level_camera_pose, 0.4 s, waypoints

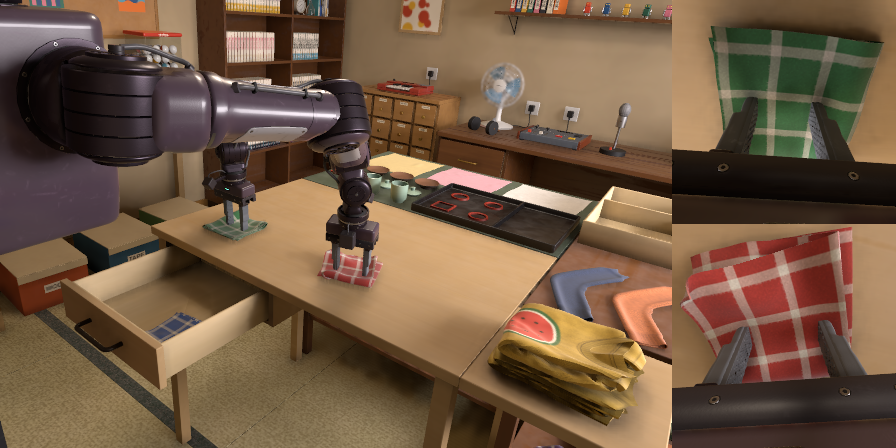R 68 534 1003, 4 99 13, 94 0 -33, 59. L -237 535 1222, 4 100 5, -80 0 60, 46. Base. Camera 1332, 2 39 92, 100 -6 0
R517634501504599513594500467059 L441634555504600505420500560046 B500500500

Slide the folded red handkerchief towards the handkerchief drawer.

R515634501505599513594500466060 L440634555504600506417500555046
